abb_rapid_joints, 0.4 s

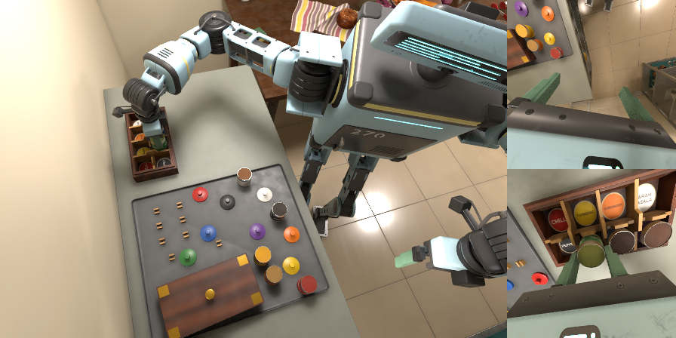R joints 120 126 -103 102 -98 89 42, 143 -686 93, 0 0 -100, -91 -42 0, 47. L joints 124 10 -77 76 -77 109 -110, 480 20 355, 0 0 -100, 0 100 -1, 110. Torso joints 474. Base. Camera 633 -360 946, -45 0 -89, -15 99 8
T_ROB_R: MoveAbsJ [119.9,125.8,-102.9,102.0,-97.8,89.0,42.1], vmax, fine, tool0;
T_ROB_R: g_MoveTo 46.6;
T_ROB_L: MoveAbsJ [123.8,10.2,-76.6,76.1,-77.4,109.0,-109.8], vmax, fine, tool0;
T_ROB_L: g_MoveTo 110.0;
Set_torso [474.4];
Set_base [0.0,0.0,0.0];

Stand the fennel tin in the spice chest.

T_ROB_R: MoveAbsJ [120.0,125.6,-106.8,101.2,-98.5,85.0,41.6], vmax, fine, tool0;
T_ROB_R: g_MoveTo 36.6;
T_ROB_L: MoveAbsJ [124.0,10.1,-76.5,76.1,-77.3,109.1,-109.7], vmax, fine, tool0;
Set_base [0.2,-0.1,0.0];
